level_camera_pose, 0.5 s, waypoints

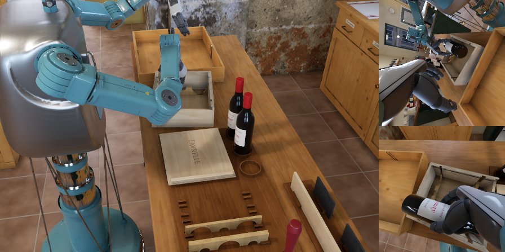R -84 779 1344, -54 65 54, 77 64 0, 53, tips 14 15 124, 21 83 125, 4 83 126. L -16 679 1556, 47 88 0, 0 0 100, 74, tips 15 -3 125, 21 -91 125, 4 -92 125. Base. Camera 924, 0 61 79, 100 0 0
R479695586446565554577564500053t500500500i500500500m500500500 L496670639547588500500500600074t500500500i500500500m500500500 B500500500

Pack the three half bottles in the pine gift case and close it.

R479709587448562558577564500038t506540487i499472494m501484496
